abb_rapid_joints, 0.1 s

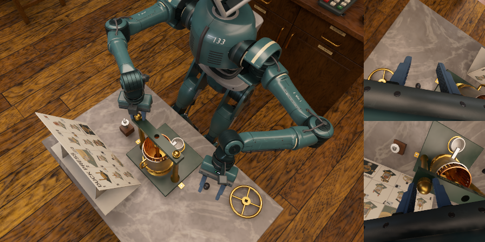R joints 94 7 -80 73 -89 100 -151, 495 18 277, 0 1 -100, -61 79 0, 33. L joints 91 74 -83 109 -112 81 57, 509 403 271, 47 18 -86, 36 -93 0, 50. Torso joints 398. Base. Camera 782 502 1178, -38 -34 -86, -72 70 4
T_ROB_R: MoveAbsJ [94.4,6.7,-80.5,72.8,-88.8,100.5,-151.0], vmax, fine, tool0;
T_ROB_R: g_MoveTo 33.4;
T_ROB_L: MoveAbsJ [91.4,73.6,-82.6,108.7,-112.2,81.1,56.7], vmax, fine, tool0;
T_ROB_L: g_MoveTo 50.4;
Set_torso [397.9];
Set_base [0.0,0.0,0.0];

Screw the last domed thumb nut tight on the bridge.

T_ROB_R: MoveAbsJ [94.5,6.7,-80.6,72.8,-88.8,100.4,-136.1], vmax, fine, tool0;
T_ROB_R: g_MoveTo 23.7;
Set_base [-0.1,0.0,0.0];
